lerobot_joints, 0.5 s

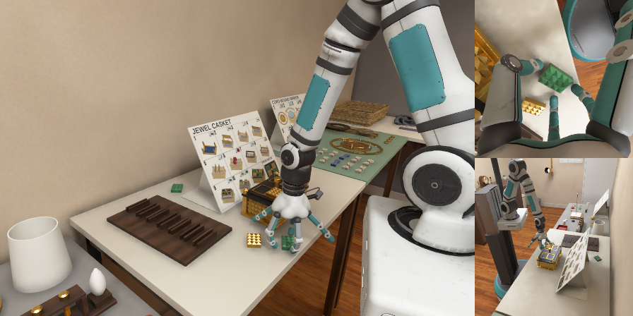R joints 29 21 142 1 17 -118, 341 -153 19, 0 0 -100, 2 100 0, 68, tips 0 -42 147, 113 -36 129, 24 34 147, -24 34 147, -112 -36 130. Torso joints 665. Base. Camera 221 559 518, 35 -87 -35, -92 -38 5
{"j1.pos": 28.7, "j2.pos": 21.4, "j3.pos": 141.7, "j4.pos": 0.5, "j5.pos": 17.0, "j6.pos": -117.8, "grip.pos": 43, "thumb_x.pos": 0.0, "thumb_y.pos": -42.0, "thumb_z.pos": 146.9, "index_x.pos": 112.9, "index_y.pos": -36.4, "index_z.pos": 128.9, "middle_x.pos": 24.5, "middle_y.pos": 33.6, "middle_z.pos": 146.7, "ring_x.pos": -24.5, "ring_y.pos": 34.1, "ring_z.pos": 146.6, "little_x.pos": -112.0, "little_y.pos": -36.4, "little_z.pos": 130.0, "t1.pos": 665.1, "forward.pos": 0.0, "left.pos": 0.0, "turn_left.pos": 0.0}

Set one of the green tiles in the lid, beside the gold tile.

{"j1.pos": 28.6, "j2.pos": 22.2, "j3.pos": 141.7, "j4.pos": 0.5, "j5.pos": 16.1, "j6.pos": -117.7, "grip.pos": 38, "thumb_x.pos": 0.0, "thumb_y.pos": -36.0, "thumb_z.pos": 146.9, "index_x.pos": 112.4, "index_y.pos": -36.6, "index_z.pos": 129.3, "middle_x.pos": 21.5, "middle_y.pos": 29.5, "middle_z.pos": 146.7, "ring_x.pos": -21.4, "ring_y.pos": 30.1, "ring_z.pos": 146.5, "little_x.pos": -113.0, "little_y.pos": -36.4, "little_z.pos": 129.0, "t1.pos": 665.2, "forward.pos": 0.1, "left.pos": -0.1, "turn_left.pos": 0.0}
